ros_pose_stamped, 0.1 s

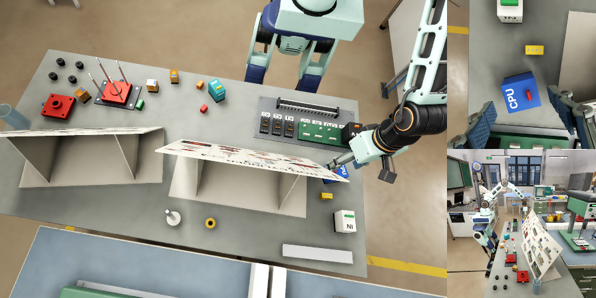R 547 148 99, 0 -1 -100, 36 -93 1, 78. Base. Camera 848 -194 778, -39 -1 -92, -16 98 5
pose: {position: {x: 0.5473, y: 0.1479, z: 0.0985}, orientation: {x: 0.983, y: 0.181, z: -0.003, w: 0.007}}
gripper: {position: 0.0780}
base: {forward: 0.0000, left: 0.0000, turn_left: 0.000}

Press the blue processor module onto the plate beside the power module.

pose: {position: {x: 0.5467, y: 0.1487, z: 0.0815}, orientation: {x: 0.984, y: 0.176, z: 0.001, w: 0.004}}
base: {forward: -0.0001, left: -0.0002, turn_left: 0.000}
